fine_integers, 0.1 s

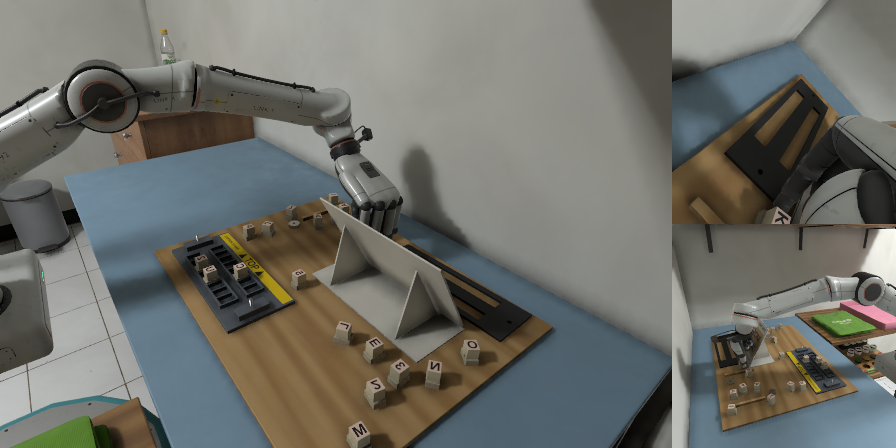R 793 -244 41, -11 -2 -99, 17 -98 0, 10, tips 22 43 177, 22 87 179, 9 62 105, -14 57 93, -30 55 85. Base. Camera 295 -806 511, 51 71 -49, 81 -58 0
79329,-24351,4090,31189,2734,-1748,1034,2155,4278,17665,2207,8679,17872,885,6206,10522,-1390,5744,9347,-3004,5516,8462,0,0,0

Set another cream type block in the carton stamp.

79332,-24378,4128,31192,2738,-1743,389,2155,4678,17665,2307,7978,17872,872,6211,10540,-1400,5751,9265,-2969,5508,8466,-1,1,0
